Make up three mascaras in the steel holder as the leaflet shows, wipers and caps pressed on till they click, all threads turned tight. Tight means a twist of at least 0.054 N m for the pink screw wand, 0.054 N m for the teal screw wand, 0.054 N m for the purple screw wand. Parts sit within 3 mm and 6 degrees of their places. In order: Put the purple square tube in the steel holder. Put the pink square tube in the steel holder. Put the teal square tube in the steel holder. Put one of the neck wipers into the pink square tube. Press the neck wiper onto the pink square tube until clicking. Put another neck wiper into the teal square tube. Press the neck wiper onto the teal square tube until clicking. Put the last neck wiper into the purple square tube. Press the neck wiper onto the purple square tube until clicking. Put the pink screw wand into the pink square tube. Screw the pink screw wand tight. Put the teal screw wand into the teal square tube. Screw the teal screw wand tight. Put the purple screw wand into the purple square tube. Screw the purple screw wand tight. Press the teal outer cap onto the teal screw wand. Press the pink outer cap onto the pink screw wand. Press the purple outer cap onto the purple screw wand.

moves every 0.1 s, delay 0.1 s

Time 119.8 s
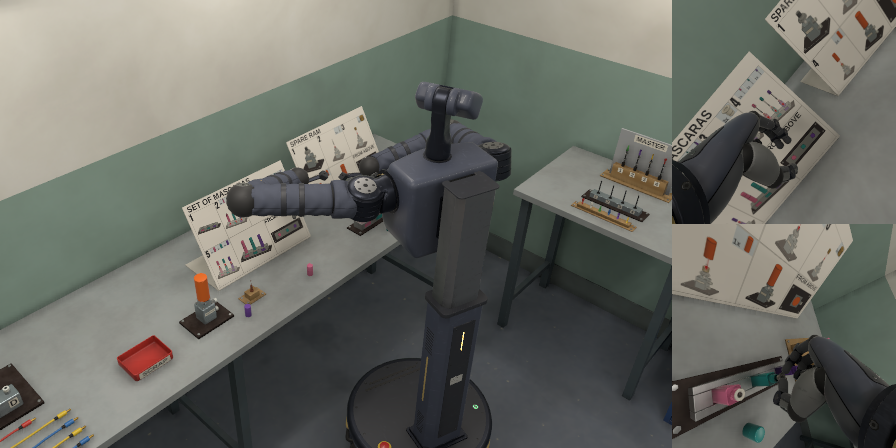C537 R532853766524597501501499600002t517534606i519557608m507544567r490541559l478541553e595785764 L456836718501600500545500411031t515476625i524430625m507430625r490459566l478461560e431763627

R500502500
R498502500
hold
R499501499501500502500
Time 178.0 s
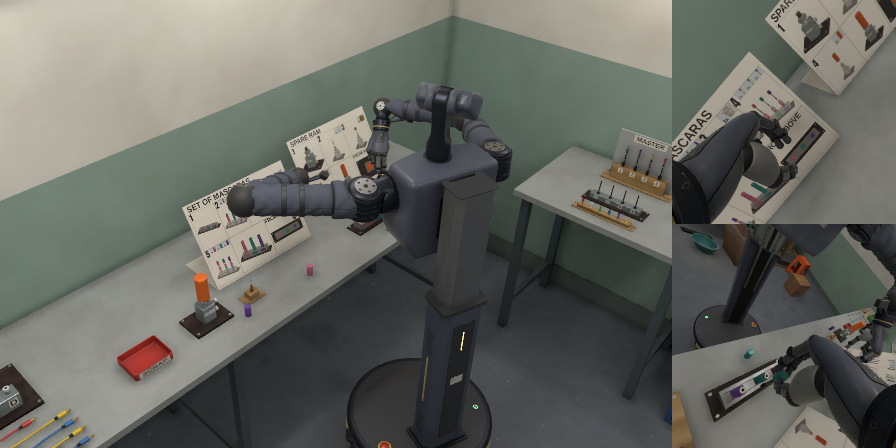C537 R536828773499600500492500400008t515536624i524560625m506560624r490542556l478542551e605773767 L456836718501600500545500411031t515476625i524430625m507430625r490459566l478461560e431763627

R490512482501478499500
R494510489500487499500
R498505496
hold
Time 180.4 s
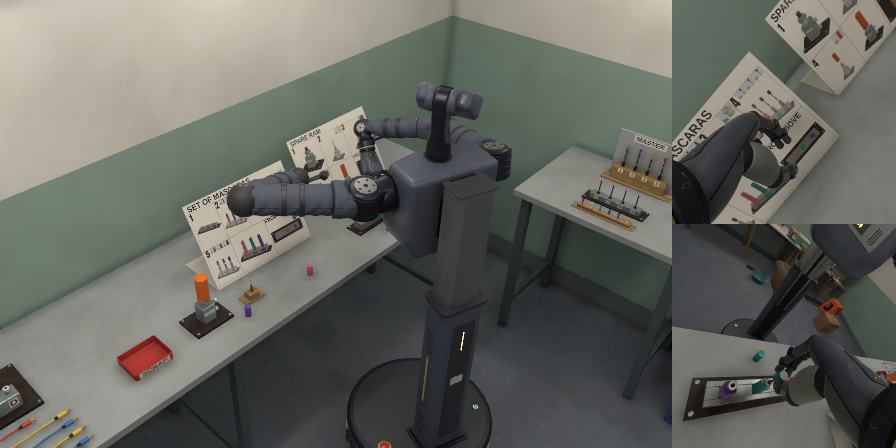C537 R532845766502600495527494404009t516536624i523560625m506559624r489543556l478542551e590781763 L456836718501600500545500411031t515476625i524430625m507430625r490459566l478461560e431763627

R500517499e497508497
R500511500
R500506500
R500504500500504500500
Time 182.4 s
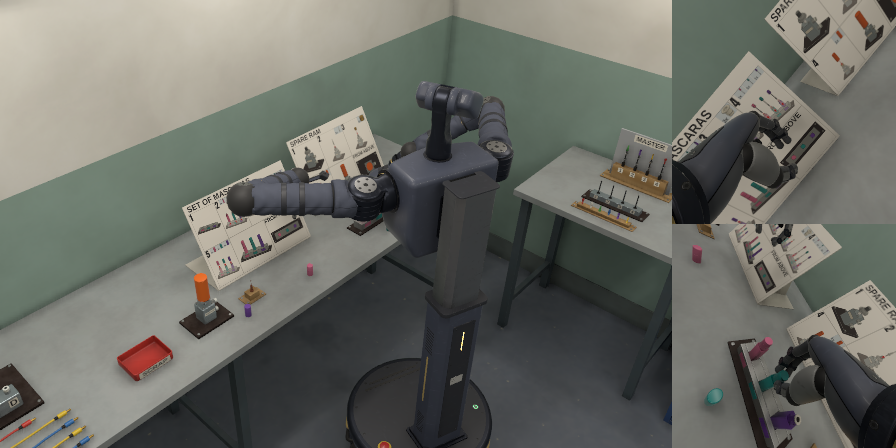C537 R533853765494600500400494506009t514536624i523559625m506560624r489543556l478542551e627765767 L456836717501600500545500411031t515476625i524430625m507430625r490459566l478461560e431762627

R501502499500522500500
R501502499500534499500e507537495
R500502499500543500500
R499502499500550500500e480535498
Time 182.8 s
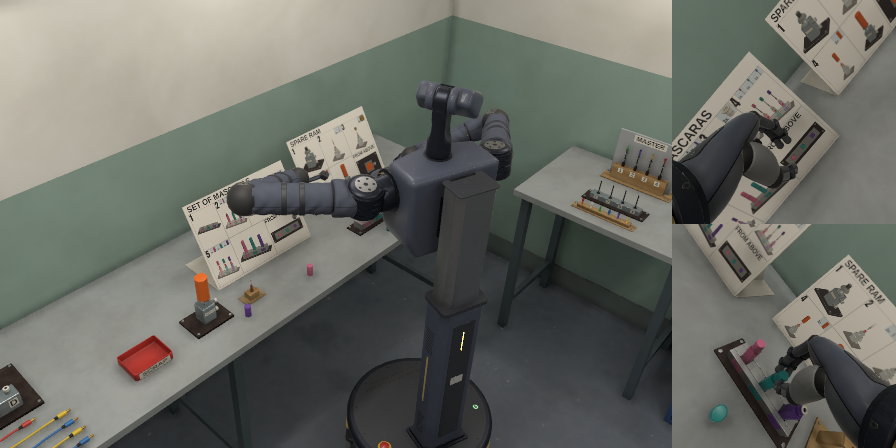C537 R533853765495600502412495547009t514536624i523559625m506560624r489543556l478542551e632781765 L457836717501600500545500411031t515476625i524430625m507430625r490459566l478461560e431763627

R499502499500555500500
R498502499501557500500e452528499
R498502499501558499500t504516494m500494498
R498501499500557499500e443526491
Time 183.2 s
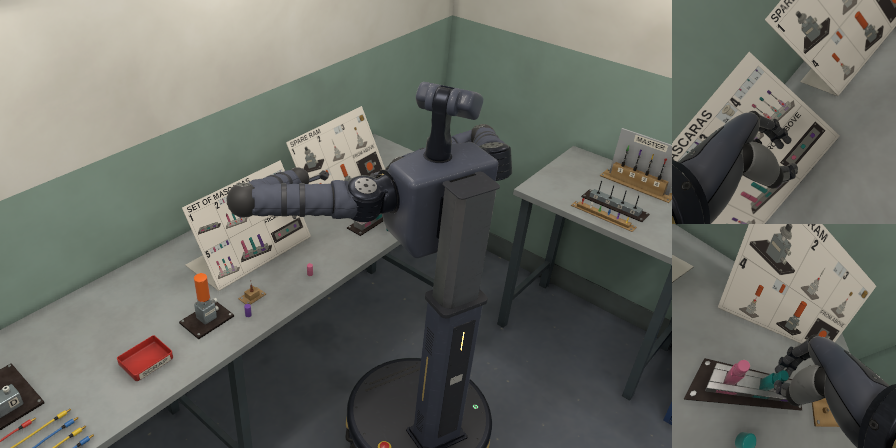C537 R532853765496600505471494595009t514536624i523559625m506560624r489543556l478542551e614794764 L456836717501600500545500411031t515476625i524430625m507430625r490459566l478461560e431763627

R499501499500553499500
R499501499500534499500
R500501498
hold
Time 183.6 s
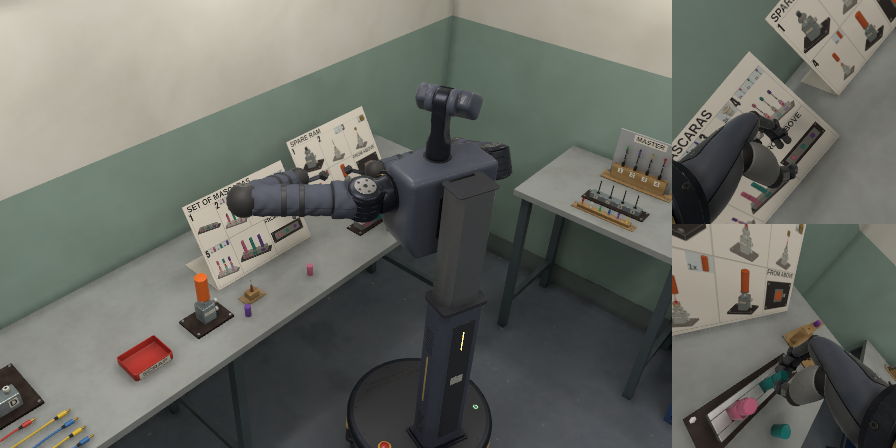C537 R531853765500600506531494595009t514536624i523559625m506560625r489543556l478542551e601801760 L456836717501600500545500411031t515476625i524430625m507430625r490459566l478461560e431763627

hold
R500501500499501499500t503512496i499492497m500495498
R500500500t501504499i500497499m500498499
Rt500499500i500501500m500501500
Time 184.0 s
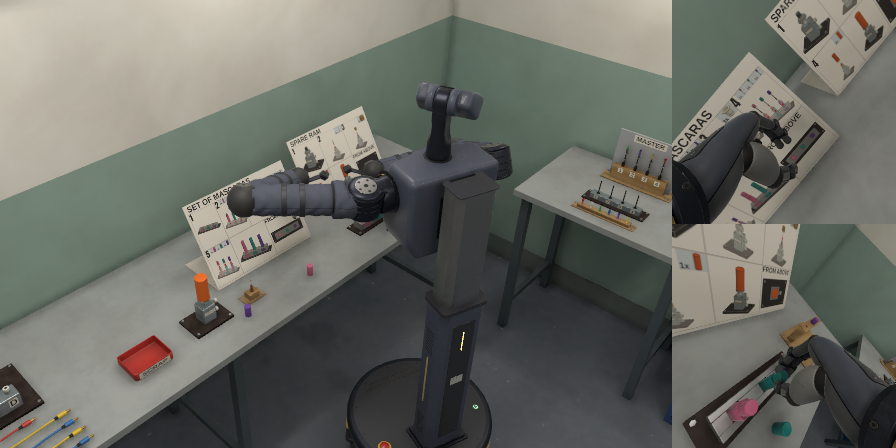C537 R531853765500600506532494595009t515536624i523560625m506560625r489543556l478542551e600801760 L456836718501600500545500411031t515476625i524430625m507430625r490459566l478461560e431763627

R501500500500496500500t500498500i499502500m500502500
R501501500500476500500t500497500i499503500m500504500e520487508
R502501500500456501500t500496500i499504500m500504500
R503500500501446501500t500493500i500506500m500507500r500498503l500498504e551475511
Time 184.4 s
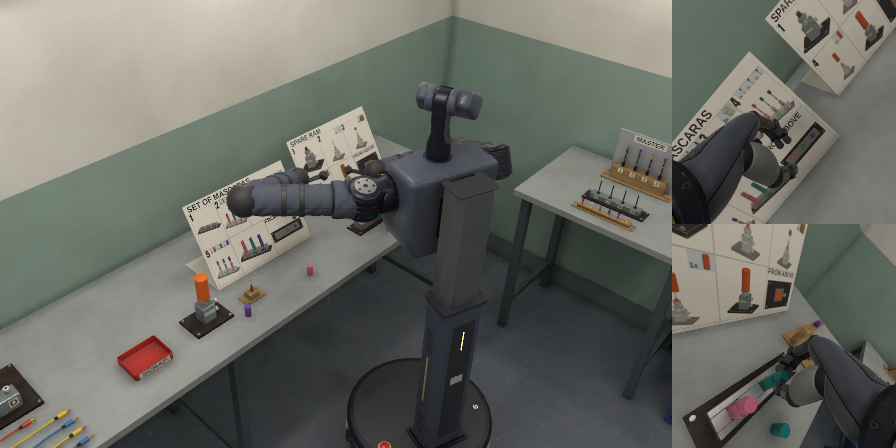C537 R531854765500600506510494599015t514533624i523563625m506563625r489543556l478542551e608796762 L456836717501600500545500411031t515476625i524430625m507430625r490459566l478461560e431763627

R503499500501443501500i501504500m500504500r500499503l500499503
R503498500500443501500r500498507l501498506e553471503
R502498501500443500500r500500504l501499504
R501499501500446500500l500500503e531467501
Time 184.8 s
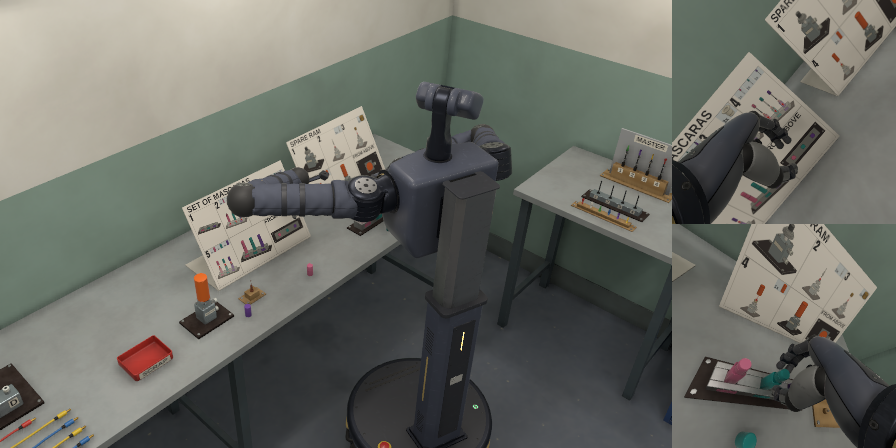C537 R533854765495600504434494575026t514527624i524567625m506568625r490541561l478540556e629785765 L457836718501600500545500411031t515476625i524430625m507430625r490459566l478461560e431762627

R501499501500450501500r500500502l500500502
R500498502500462502500e500461505
R500497503500476502500r500500502
R500498501500485501500t501500500m500500501r500500502l501500501
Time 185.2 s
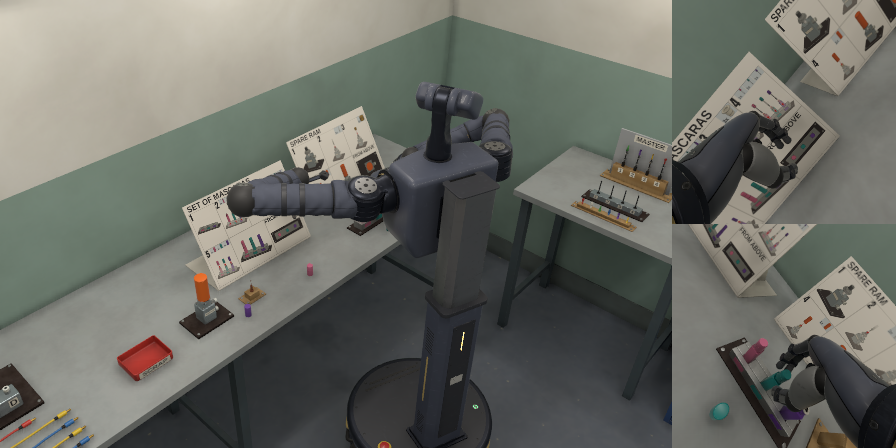C537 R533854765494600501403494525026t514526624i524567625m506568625r490541564l478539558e632773766 L457836718501600500545500411031t515476625i524430625m507430625r490459566l478461560e431763627

R500498500500488500500
R500499500500489500500r500499501
R500500500500489500500e480476502
R500500501500489500500
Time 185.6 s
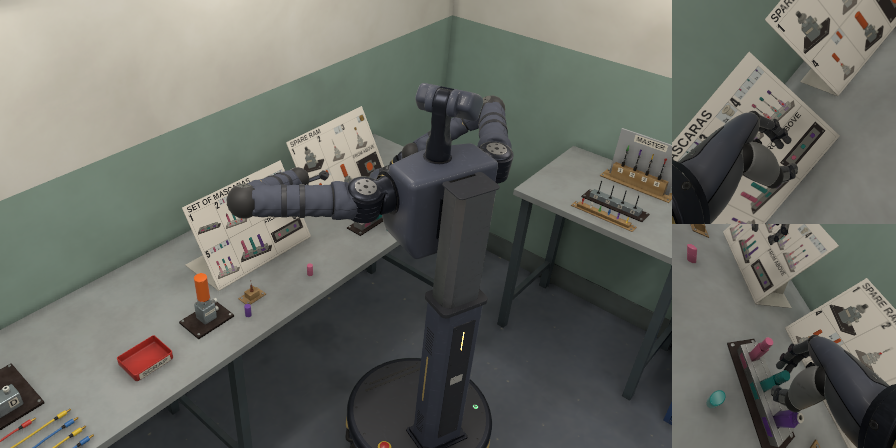C537 R533853765493600500400493503026t515526624i524567625m506568626r490541566l479539559e624760767 L456836717501600500545500411031t515476625i524430625m507430625r490459566l478461560e431763627

R499500503501490500500
R500500502501490500500
R501500499500489500500
R501500500500483499500
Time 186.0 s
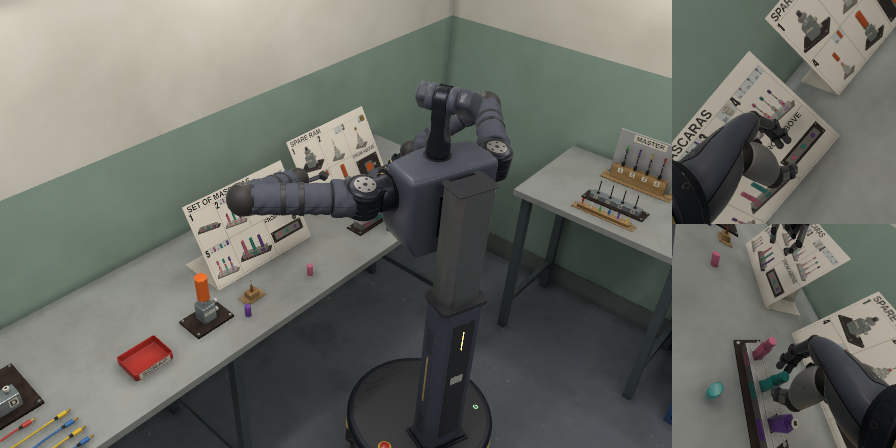C537 R532853765493600500401493490026t515526624i524567625m506568626r490540566l479539559e625762767 L456836717501600500545500411031t515476625i524430625m507430625r490459566l478461560e431762627

R500500501501474499500
R500499501501468500500e496529499
R499499500501463500500
R499499500501455499500
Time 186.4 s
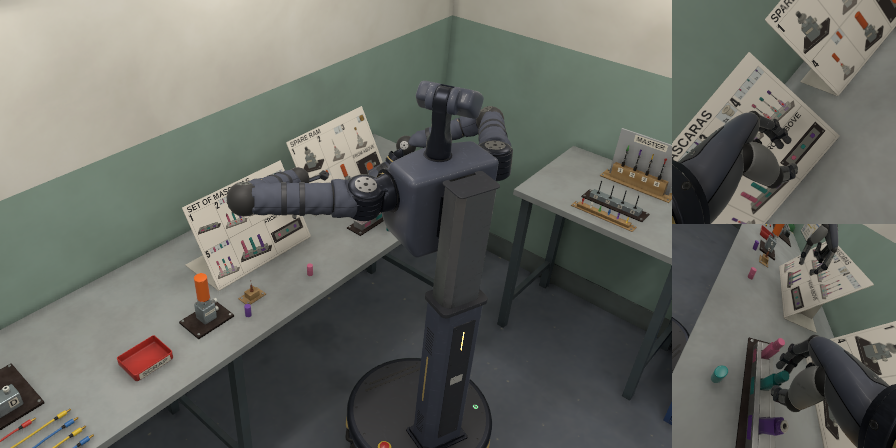C537 R533853766495600498410494457026t515526624i524567625m506568626r490540566l479539559e627775767 L456836718501600500545500411031t515476625i524430625m507430625r490459566l478461560e431762627

R499500501502448499500e454511502
R498500501502444499500
R497499500502443498500
R498500499503443497500e438498492
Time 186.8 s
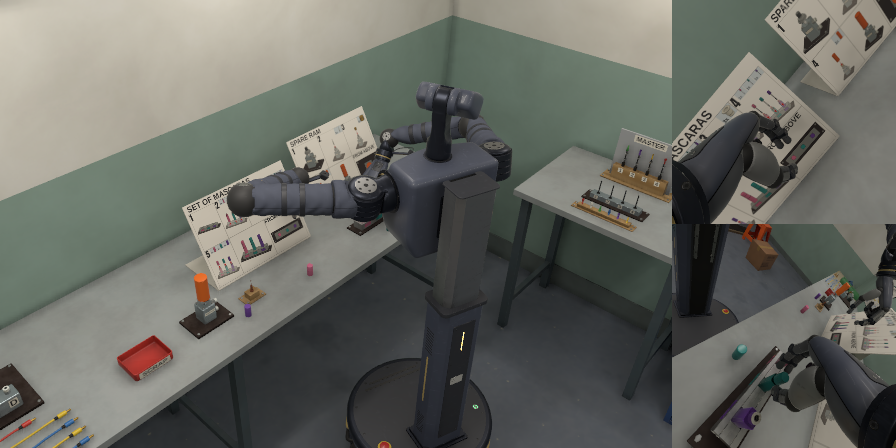C537 R532853766496600497460496408026t515526624i524567625m506568626r490540566l479539559e610780767 L457836718501600500545500411031t515476625i524430625m507430625r490459566l478461560e431763627

R498500500503450497500
R499499501502471498500
R501500501501490498500
hold
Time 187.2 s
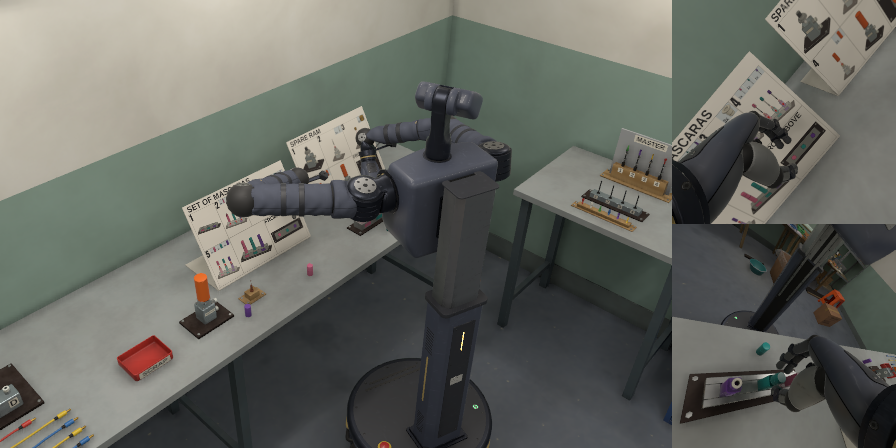C537 R531853765500600498526498403026t515526624i524567625m506568626r490540566l479539559e590780763 L456836717501600500545500411031t515476625i524430625m507430625r490459566l478461560e431762627

hold
R500500500501500500500
Rt500501500i500498500m500498500
Rt500504500i500495500m500494500
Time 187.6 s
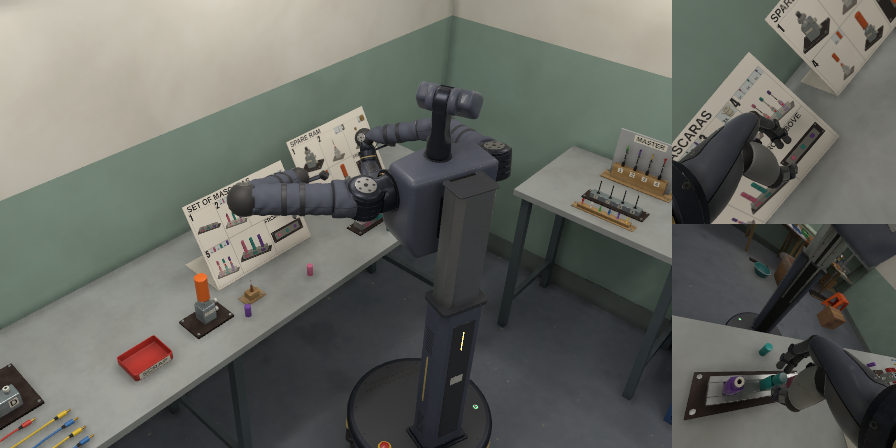C537 R532853766501600499527499404026t515526624i524567625m506568626r490540566l479539559e590780763 L456836718501600500545500411031t515476625i524430625m507430625r490459566l478461560e431762627

R500501500i500495500
Rt500504500i500495500m500494499
Rt500504500i500494500m500494499
Ri500495500m500495500
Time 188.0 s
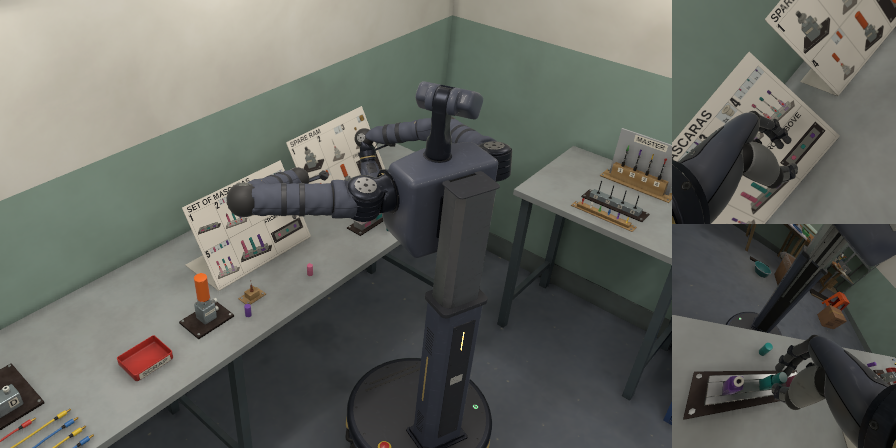C537 R532853766501600499526499404017t515530624i524562626m506562626r490540566l479539559e589780763 L456836718501600500545500411031t515476625i524430625m507430625r490459566l478461560e431762627

Rt500504500i500495500m500496500
Rt500504499i499498499m500499499
Rt501512496i499495498m500496497r500500498l500500498
Rt502518494i498493497m500493496r500500497
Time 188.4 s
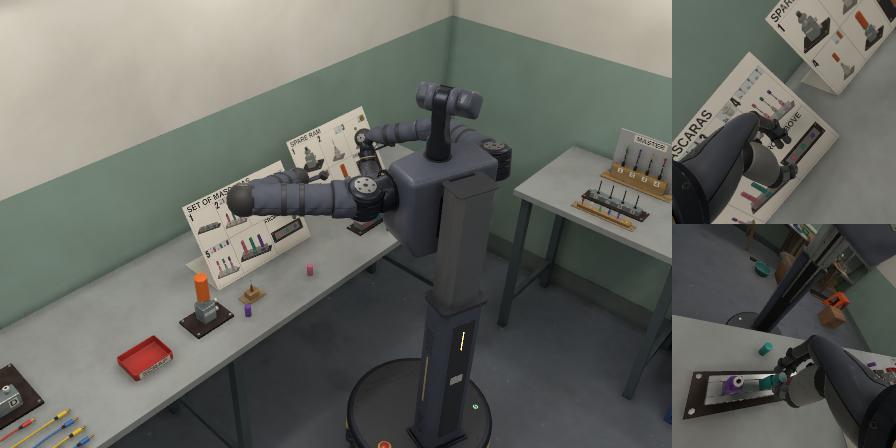C537 R532853766501600500526499404012t515532625i524558626m506558625r490540566l479539559e589780763 L456836717501600500545500411031t515476625i524430625m507430625r490459566l478461560e431762627

Ri498492497l501500497
Rt501517494i498490496m499492496r500500497
R501501500r500500497l501501498
Rm500492497l500500498
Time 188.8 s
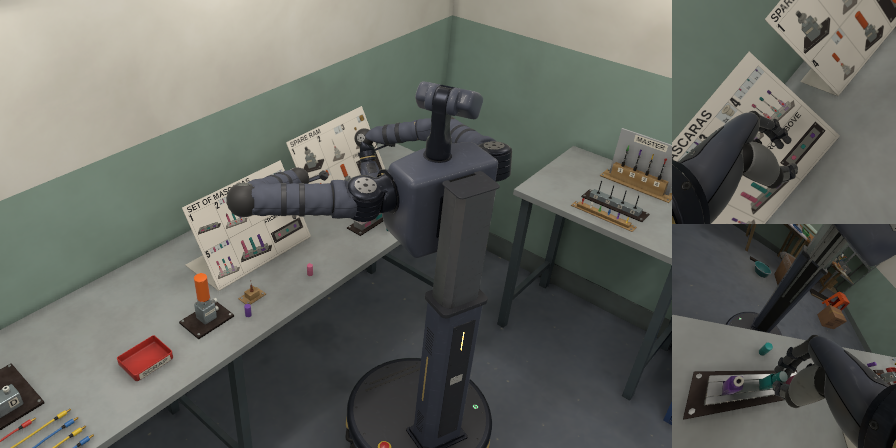C537 R532853766501600500526499404009t516534624i524558625m506558624r490540563l479539556e589780763 L456836718501600500545500411031t515476625i524430625m507430625r490459566l478461560e431762627

R500501500i498491497m500492497r500500497l500500498
R500501500500516500500l500500498
R501502500500539500500e535500509
R502502500500553501500r500501498l500501498
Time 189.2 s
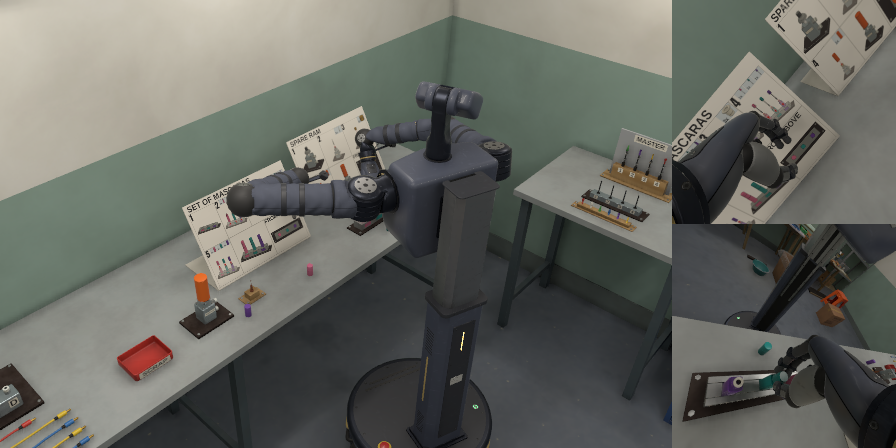C537 R531853765501600499511499401009t515534624i524558625m506558625r490540559l479540554e596781765 L456836717501600500545500411031t515476625i524430625m507430625r490459566l478461560e431763627

R502501500500556501500e556496508
R502501499499557501500
R501502499500557501500r500501498l500501499e551490501
R500501499500550501500
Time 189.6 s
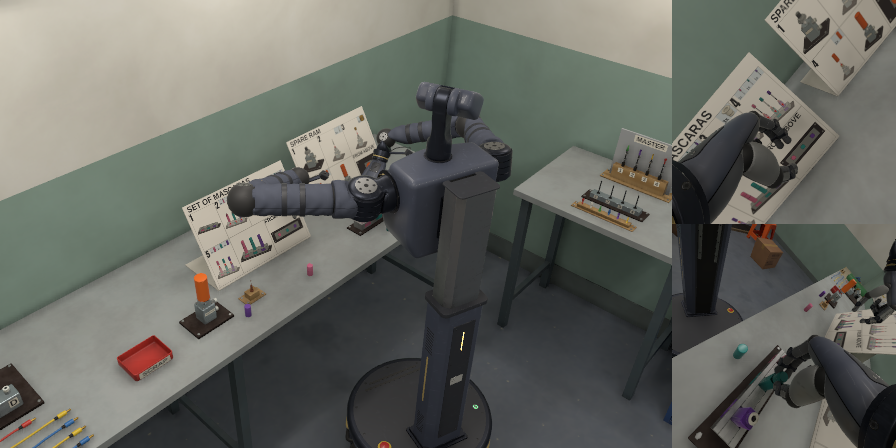C537 R532853766500600499443500418009t515534624i524558625m506558625r490541558l478541552e613779767 L457836718501600500545500411031t515476625i524430625m507430625r490459566l478461560e431763627

R500501499500541501500e523478500
R500502499500536501500r500502499
R500501499499531501500
R501501499499523500500
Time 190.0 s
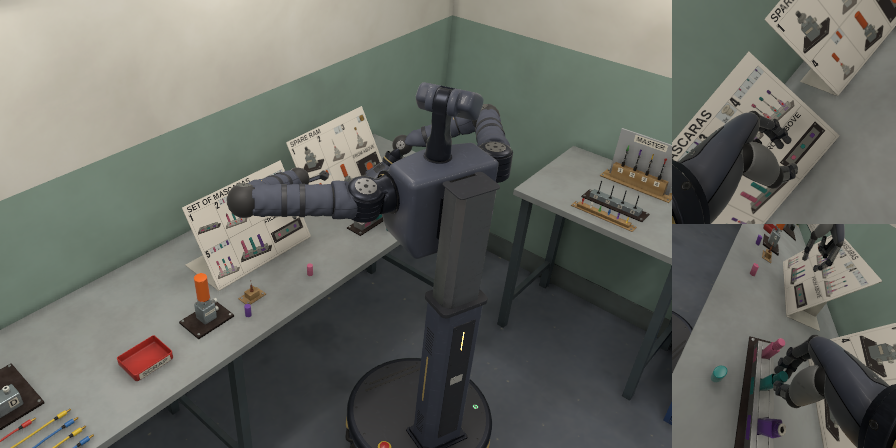C537 R532854765499600500405499468009t515534624i524558625m506558625r490542556l478541551e624770767 L457836717501600500545500411031t515476625i524430625m507430625r490459566l478461560e431763627

R500501499500516500500
R500501499500513500500
R501501499500513500500e486479499
R501501499500513500500
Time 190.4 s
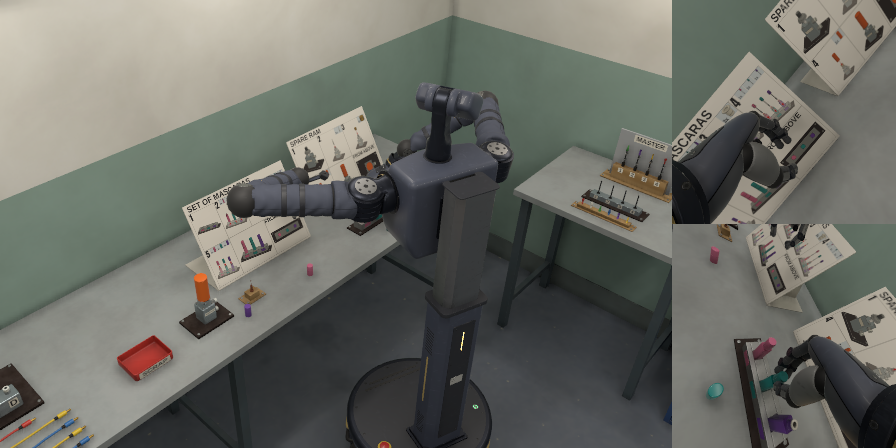C537 R532854765498600499400498496009t514534624i524558625m506558625r490543556l478541551e620758767 L456836718501600500545500411031t515476625i524430625m507430625r490459566l478461560e431763627

R500501498500513500500
R500501500500514500500t504516494
R500502500499514500500
R500502499499524499500e511530498 Le500499500
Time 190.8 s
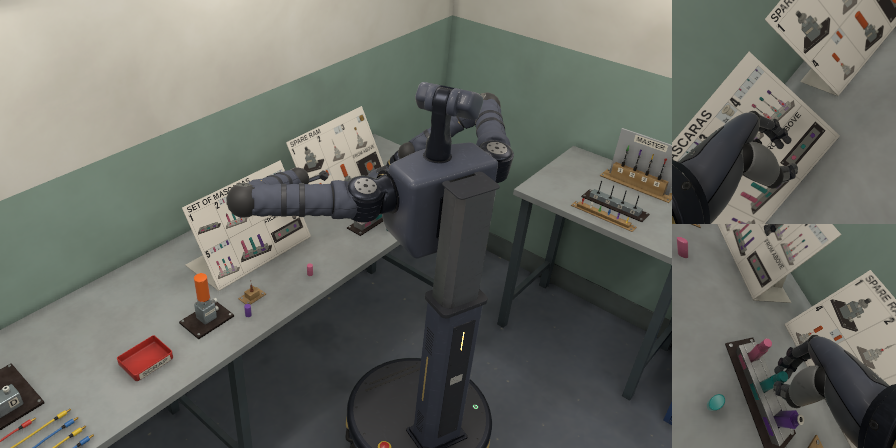C537 R532854765498600500402498517009t515534624i524558625m506558625r490543556l478541551e625765767 L457836718501600500545500411031t515476625i524430625m507430625r490459566l478461560e431763627

R500502500500538499500
R500502500500548499500e493538498
R500501500500553500500
R499501500500556500500e463525500
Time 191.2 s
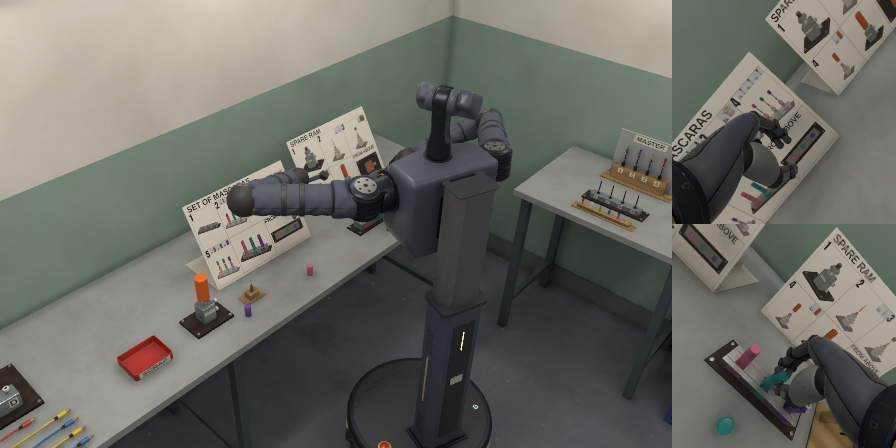C537 R532854765499600500420499559009t515534623i524558625m506558625r490543556l478541551e626776767 L456836717501600500545500411031t515476625i524430625m507430625r490459566l478461560e431763627

R499501500500557499500
R499501500500557498500e448518496
R500501500500558498500e449517493
R500501499500547498500
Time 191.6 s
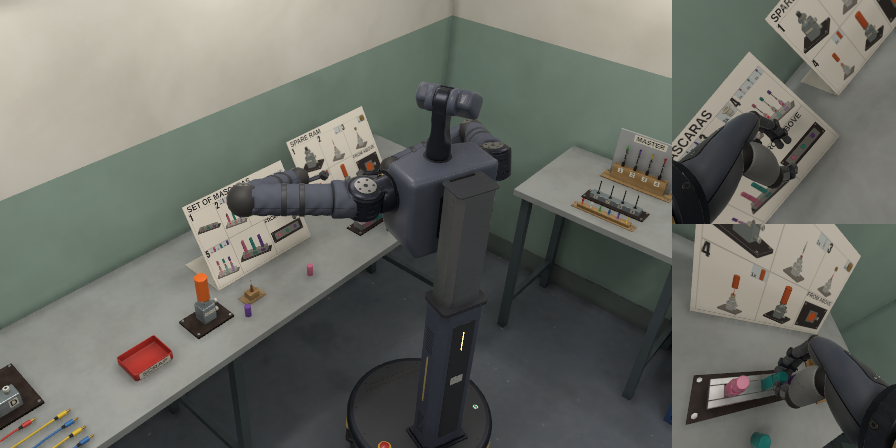C537 R531854765498600501488499599009t516534623i524558625m506557625r490543556l478541551e609786766 L456836718501600500545500411031t515476625i524430625m507430625r490459566l478461560e431762627

R501501498499525499500
R501501499499508499500
hold
Rt501516495
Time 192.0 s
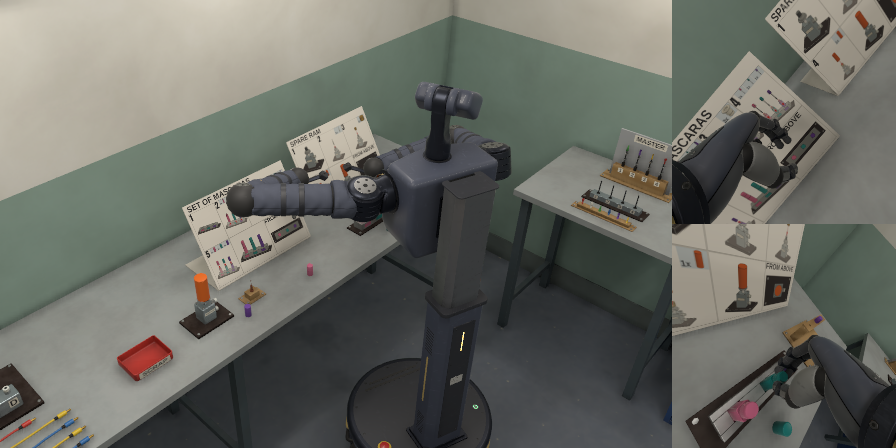C537 R531854765499600501531499595009t516534623i524558625m506557625r490543556l478541551e599790763 L456836718501600500545500411031t515476625i524430625m507430625r490459566l478461560e431762627

Rt501509497i499495498m500496498
R500500499t500501500i500499500m500499500
Rt500499500i500501500m500501500
R500500500t500498500i500503500m500503500
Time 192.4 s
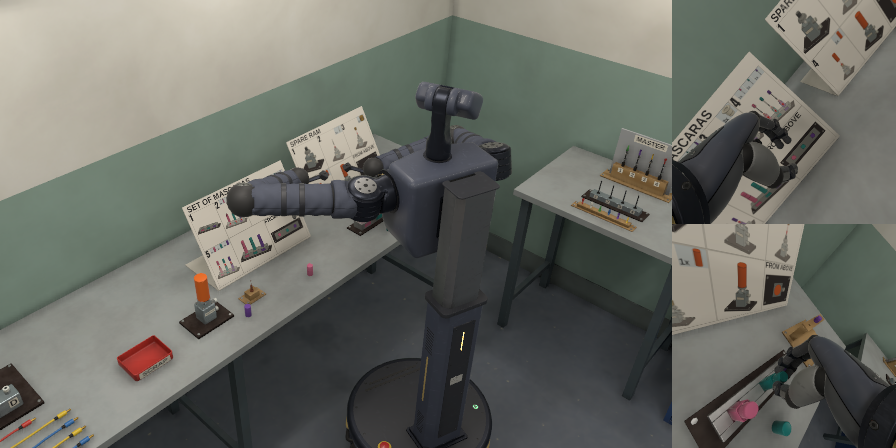C537 R531854765500600501531499595010t515533624i524559626m506558625r490543556l478541551e599790763 L456836717501600500545500411031t515476625i524430625m507430625r490459566l478461560e431762627

R500500500500489500500t500497500i500504500m500504500
R500500500500468500500t500494500i500508500m500508500r500499502l500500501e523486507
R501500500500451500500m500508500r500498504
R502500500499444501500t500497500m500505500r500497505l501498505e548475508
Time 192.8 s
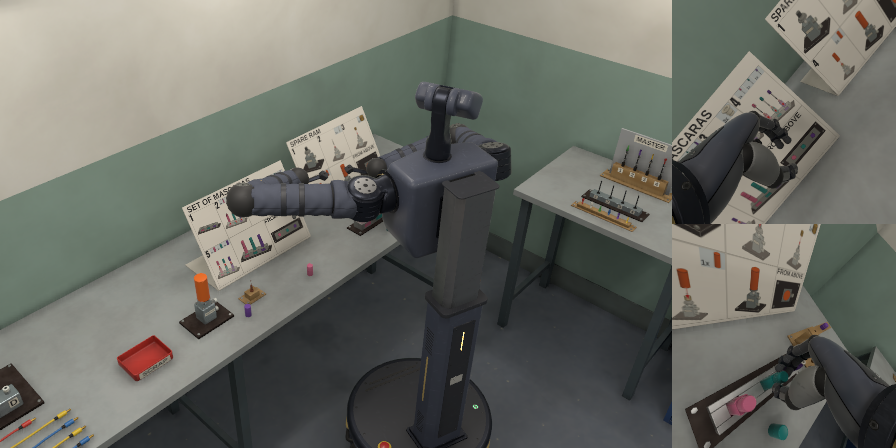C537 R531854765500600501501499600021t515528624i524565626m506564625r490543557l478541552e607786766 L456836717501600500545500411031t515476625i524430625m507430625r490459566l478461560e431763627

R502499499499443501500r500498506l500499503
R501498500500443501500r500500504l501498505e545477501
R501499500500445501500r500500504l501499504
R501499500499449501500l501499504e519470500
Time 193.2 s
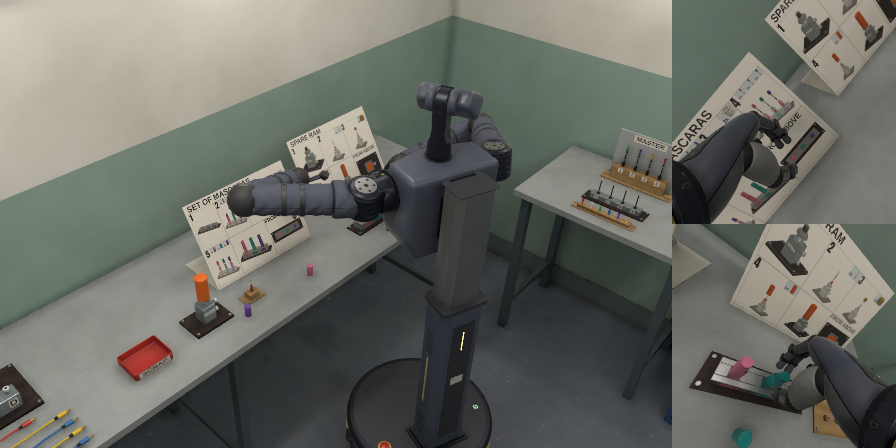C537 R532854765500600500427500569026t515527624i524568626m506567625r490541563l478539557e625776767 L457836718501600500545500411031t515476625i524430625m507430625r490459566l478461560e431763627

R501499500499454501500r500500502l500500502
R500498501500467501500m501500501
R499498501500479501500r500500501e486470501
R500499500499486501500
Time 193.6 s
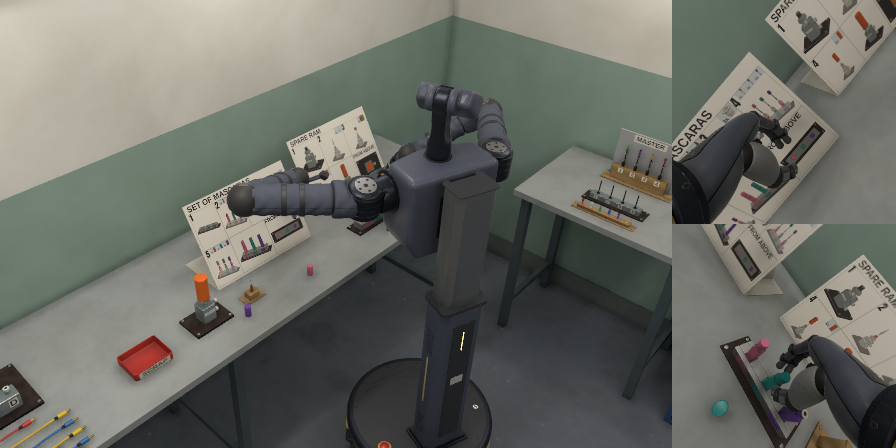C537 R532854765500600499402500521026t515527624i524568626m506567625r490540565l479539559e625765767 L456836718501600500545500411031t515476625i524430625m507430625r490459566l478461560e431762627

R500499501499487500500e481473499
R501500502500488500500
R500499502501488500500
R500500500500488500500
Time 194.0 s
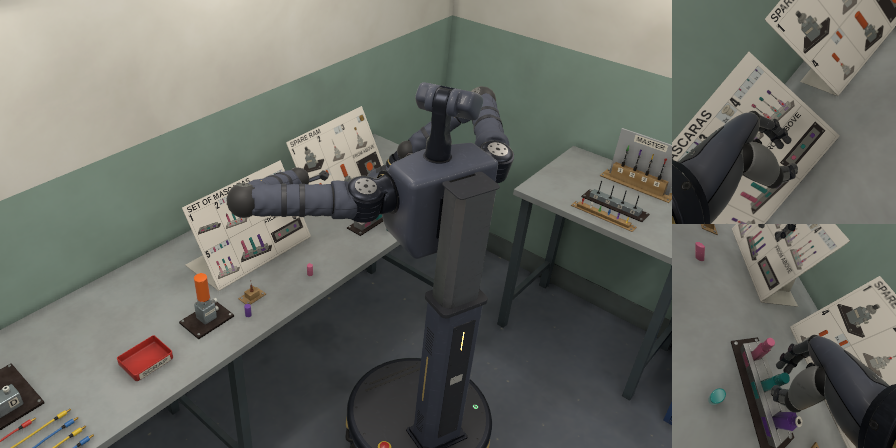C537 R532854765499600499400499501026t515527624i524568626m507567626r490540566l479539559e618755767 L456836717501600500545500411031t515476625i524430625m507430625r490459566l478461560e431763627

R500500499500487500500
R501500500500484500500
R500500500500476500500e516546498
R500500500500467500500e507551497
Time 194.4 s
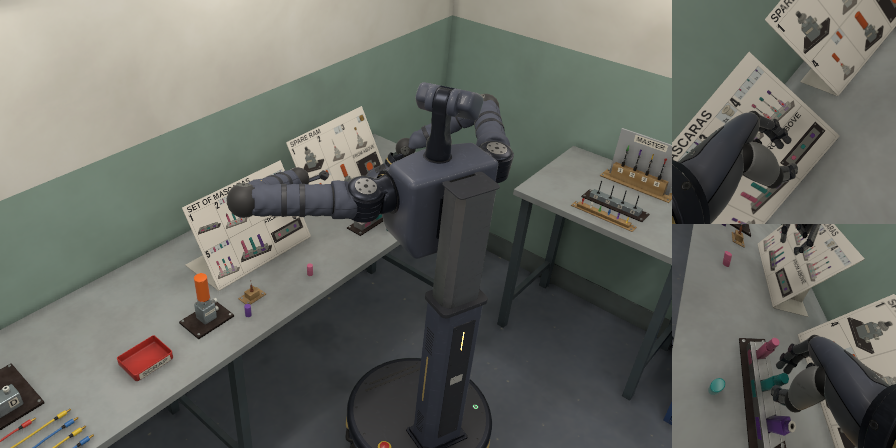C537 R532854765500600499403500477026t515527624i524568626m507567626r490540566l479539559e624770767 L457836718501600500545500411031t515476625i524430625m507430625r490459566l478461560e431763627

R501500501500461500500e494545496
R500500501500453501500
R500500501500447500500
R499499500500444500500e448505499
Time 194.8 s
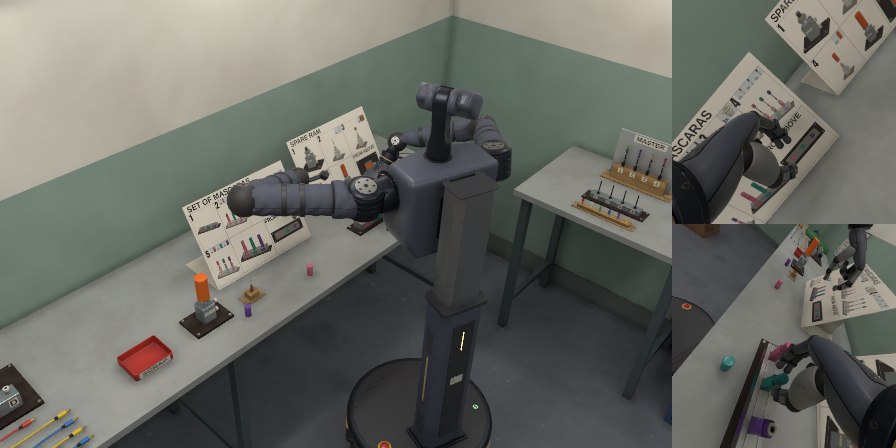C537 R532854765500600499426499432026t515527624i524568626m507567626r490540566l479539559e620783766 L457836718501600500545500411031t515476625i524430625m507430625r490459566l478461560e431763627

R499499500500443500500
R499499501501443500500e441494494
R499499501501448499500
R499498501501468499500
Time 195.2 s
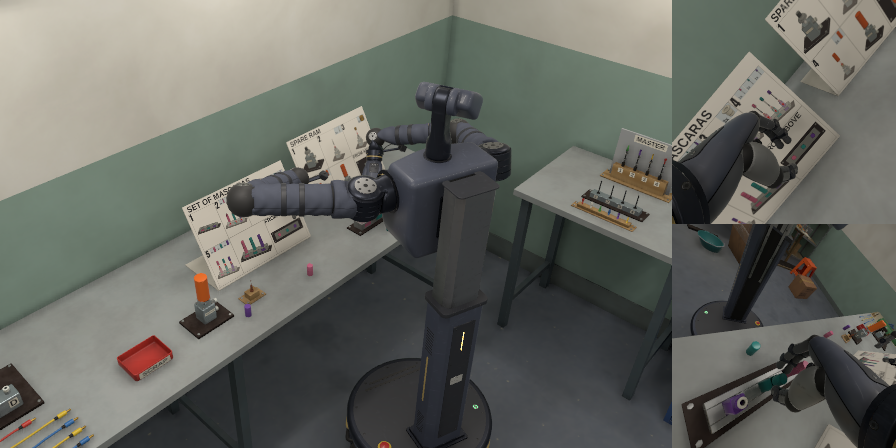C537 R532853765499600498509498400026t515527624i524568626m507567626r490540566l479539559e593784764 L456836718501600500545500411031t515476625i524430625m507430625r490459566l478461560e431763627

hold
R502500502502498499500
hold
R500500500
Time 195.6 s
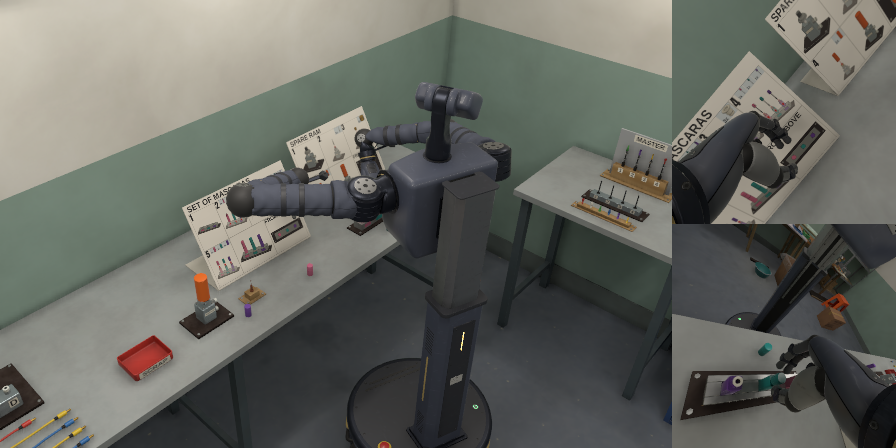C537 R532853766501600499528499404026t515527624i524568626m507567626r490540566l479539559e590783763 L456836718501600500545500411031t515476625i524430625m507430625r490459566l478461560e431763627

hold
hold
R500500500
R500500500e499497500
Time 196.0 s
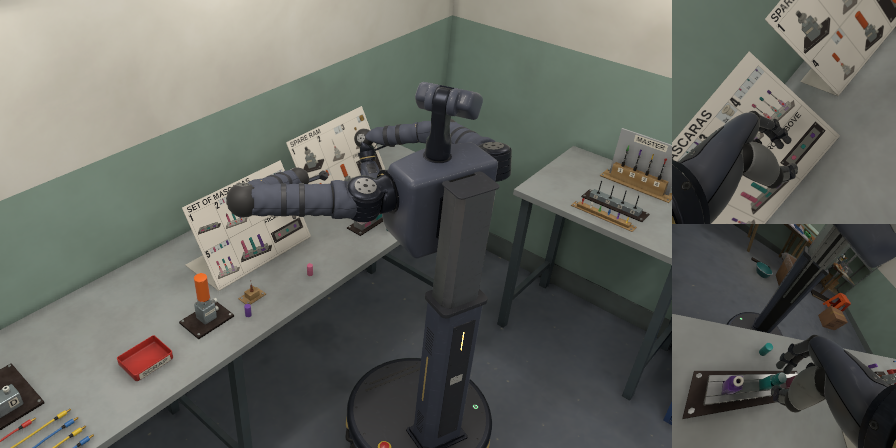C537 R532853765501600500528499404026t515527624i524568626m507567626r490540566l479539559e590783763 L456836717501600500545500411031t515476625i524430625m507430625r490459566l478461560e431763627

Re499496500
hold
hold
Ri500498500m500498500
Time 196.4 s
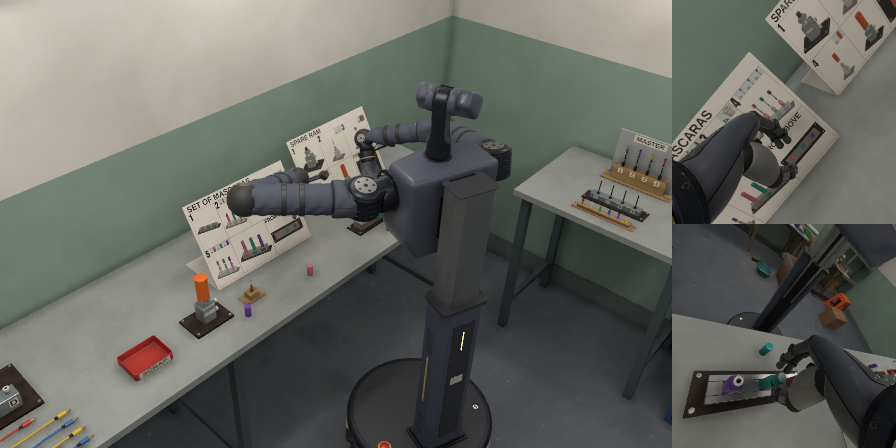C537 R532853765501600500528500404026t515527624i524568626m507567626r490540566l479539559e590782763 L456836718501600500545500411031t515476625i524430625m507430625r490459566l478461560e431762627

R500500500t500504501i500494500m500494500
R500501500
Rt500504500i500494499m500494499
Rt500506500i500494500m500494500
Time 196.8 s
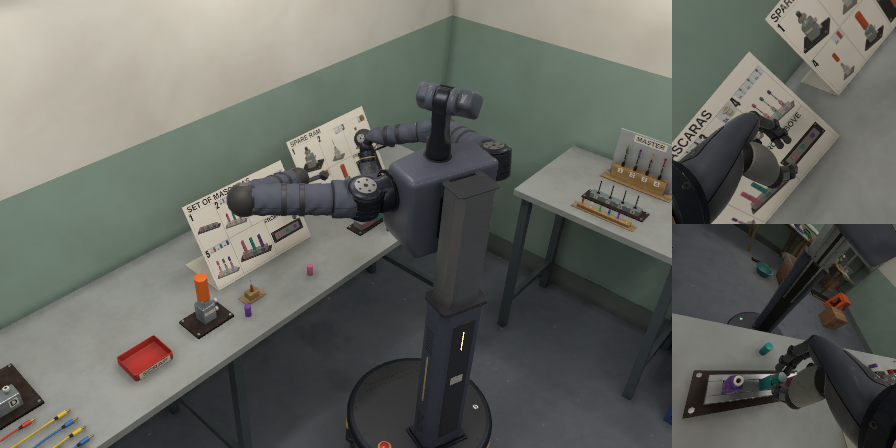C537 R532853766501600500528500404018t515530625i524562626m507562626r490540566l479539559e590782763 L456836718501600500545500411031t515476625i524430625m507430625r490459566l478461560e431762627

Rt500506500i500495500m500495500
Rt500502500i500496500
Rt500508497i499497498m499497498r500500499l500500499
Rt501516494i498494497m499494496r500500497l501500497
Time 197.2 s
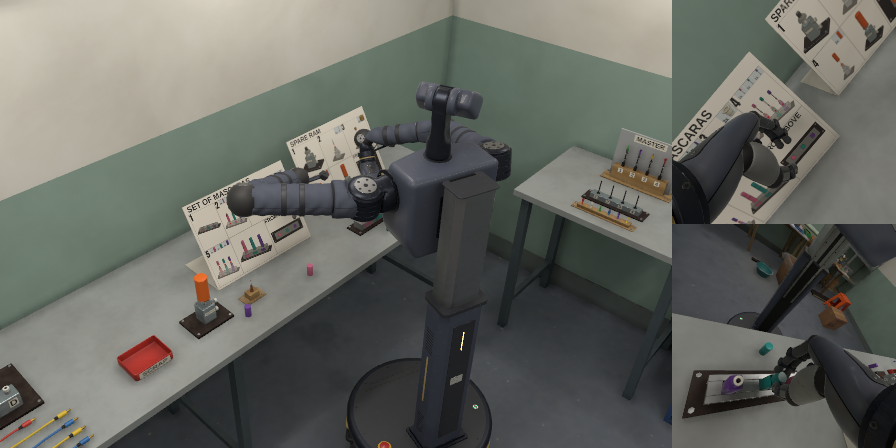C537 R532853765501600500528500404012t515531625i524558626m507558626r490540566l479539559e590782763 L456836718501600500545500411031t515476625i524430625m507430625r490459566l478461560e431762627

Rt502521492i498492496m499492495
R500501500i498491497r500500497
Rt502519493i498489496m500491496r500500497l501500497
R500501500
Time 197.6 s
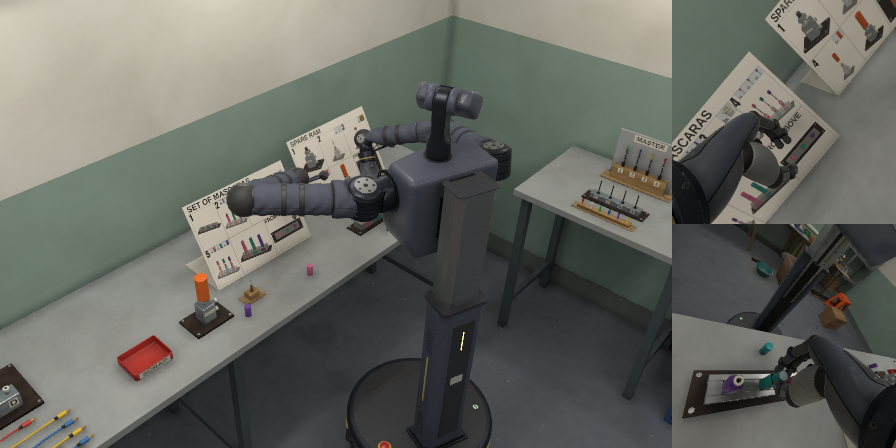C537 R532854765501600500528499404008t515535624i524559625m506557625r490540562l479539556e589782763 L456836718501600500545500411031t515476625i524430625m507430625r490459566l478461560e431762627

R500501500500515500500i498488496r500500497
R500501500500537500500r500500497l500500498
R502501501500552500500e550501510
R502501501500556500500
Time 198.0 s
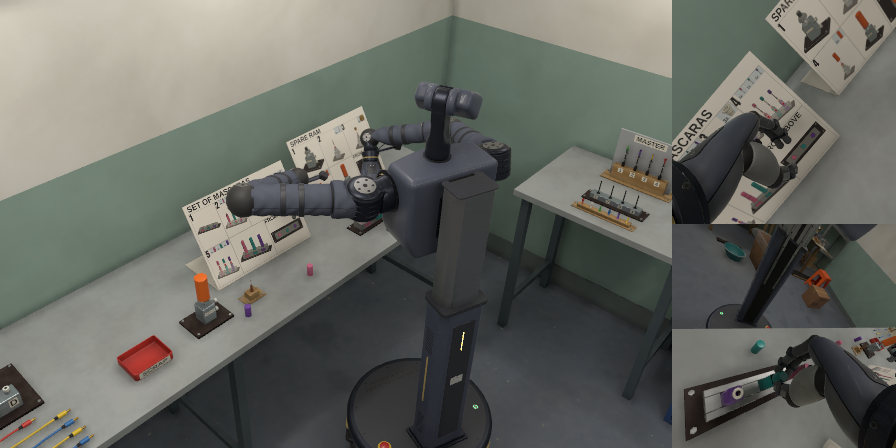C537 R531854765501600500494500400008t515535624i524558625m506557625r491540559l479539553e596784764 L456836717501600500545500411031t515476625i524430625m507430625r490459566l478461560e431762627

R502501500500557500500t503519493r499501498l500501499e557496504
R501501500500557501500
R500501500500552501500e542486500
R500501500500543501500r500501499l500501499e526477501
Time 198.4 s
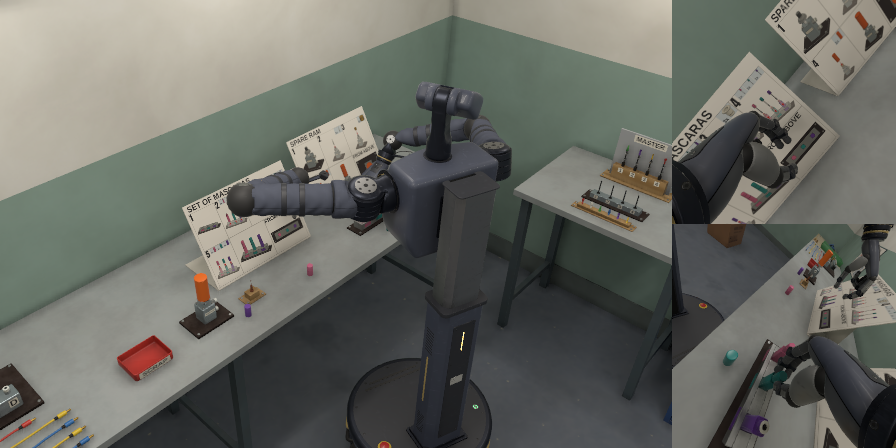C537 R531854766501600499423500437008t514535624i524558625m506557625r490541557l479540552e618782767 L456836717501600500545500411031t515476625i524430625m507430625r490459566l478461560e431762627

R501501500500537500500
R501501499500532500500
R500501499500526500500t504519493r500502499l500501499
R500501499500522500500e490471502
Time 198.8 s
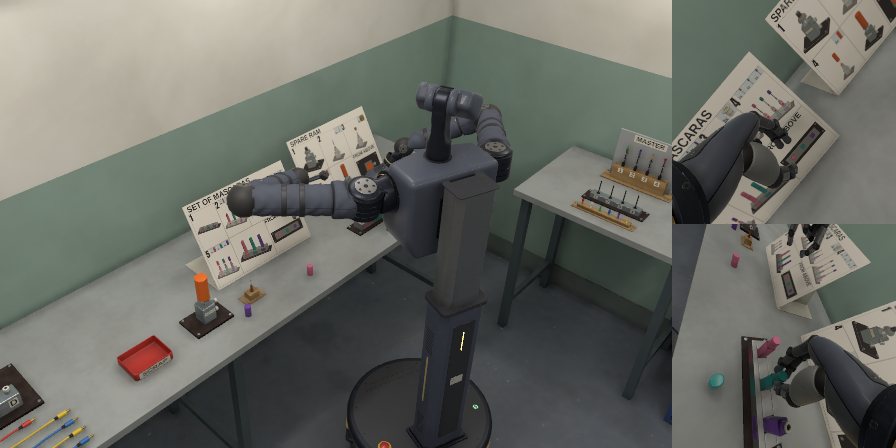C537 R532854766500600499401500483008t514535624i524558625m506557625r490541557l478541551e625771767 L456836717501600500545500411031t515476625i524430625m507430625r490459566l478461560e431763627

R500501499500520500500e489473501 Le500498501
R500501499500520500500
R500501499499520500500
R500501499499526500500
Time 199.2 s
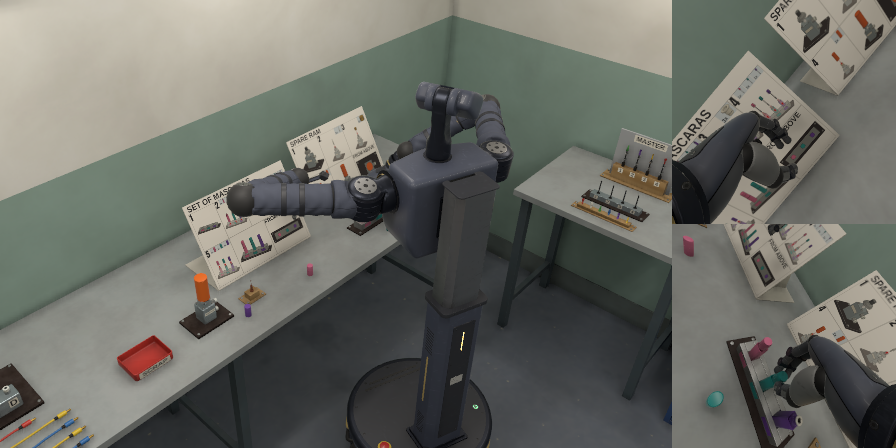C537 R531854765500600499401500516008t513534624i524557625m506557625r490543556l478542551e624765767 L456836717501600500545500411031t515476625i524430625m507430625r490459566l478461560e431762627

R501501499500536499500e510533498
R500501500501544499500t508520493m499490495
R499501501501550499500
R499500500500555500500e470527499
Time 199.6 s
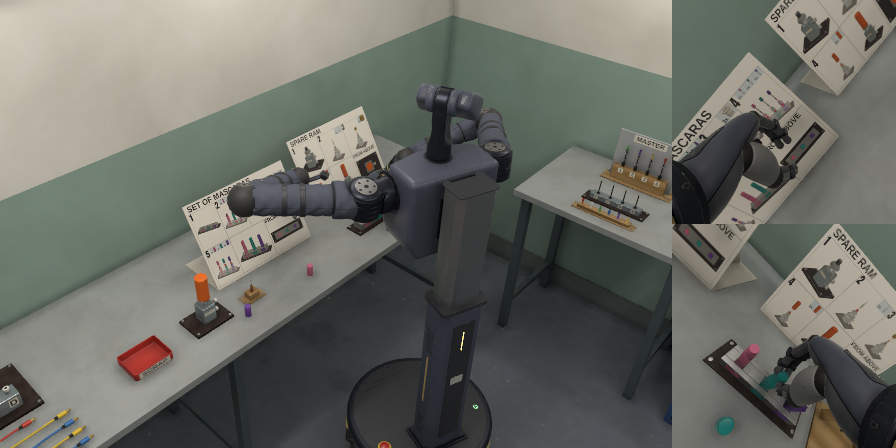C537 R532854765500600499427500568008t511535624i524556625m506558625r490543556l478542551e624779767 L457836718501600500545500411031t515476625i524430625m507430625r490459566l478461560e431763627

R500500500500557500500t511520493
R500500500500558499500e452523496
R500500500500558498500t514519493m500488495
R500500499500554498500e454520491
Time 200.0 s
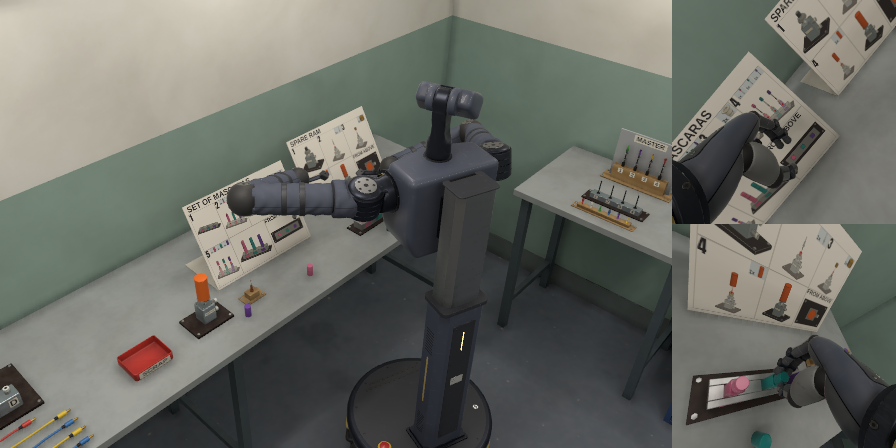C537 R532854766498600499490500600006t508536623i525556625m506557625r490543556l478542551e612786766 L457836718501600500545500411031t515476625i524430625m507430625r490459566l478461560e431762627

R499499498500535498500t516519493i497490496m500491496
R499500498500514498500
Rt515518493i496486494m499494497
hold
